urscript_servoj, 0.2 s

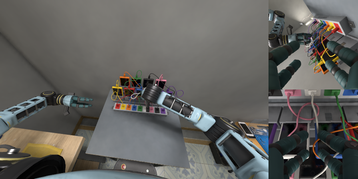R joints 51 22 -67 110 22 -95 -22, 508 -29 148, 58 1 -81, -1 100 0, 14, tips 19 -15 131, 19 15 131, -19 15 131, -19 -15 131. L joints 10 76 -34 78 160 -82 -152, 404 332 150, 11 -97 -21, 58 24 -78, 42, tips 19 29 131, 19 -29 131, -19 -30 131, -19 29 131. Torso joints 745. Base. Camera 131 12 624, 66 8 -75, 13 -99 0
servoj([0.8827, 0.3787, -1.1611, 1.9244, 0.3903, -1.6614, -0.3787]) # right
rq_move(224) # right
set_thumb([0.019, -0.015, 0.131]) # right
set_index([0.019, 0.015, 0.131]) # right
set_middle([-0.019, 0.015, 0.131]) # right
set_ring([-0.019, -0.015, 0.131]) # right
servoj([0.1767, 1.3194, -0.5993, 1.3602, 2.7904, -1.4375, -2.6538]) # left
rq_move(158) # left
set_thumb([0.019, 0.029, 0.131]) # left
set_index([0.019, -0.029, 0.131]) # left
set_middle([-0.019, -0.030, 0.131]) # left
set_ring([-0.019, 0.029, 0.131]) # left
set_torso([0.745])
set_base([0.000, 0.000, 0.0000])

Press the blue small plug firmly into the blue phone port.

servoj([0.8755, 0.3739, -1.1697, 1.8842, 0.3775, -1.6206, -0.3860]) # right
set_thumb([0.019, -0.016, 0.131]) # right
set_middle([-0.019, 0.016, 0.131]) # right
rq_move(157) # left
set_index([0.019, -0.030, 0.131]) # left
set_ring([-0.019, 0.030, 0.131]) # left
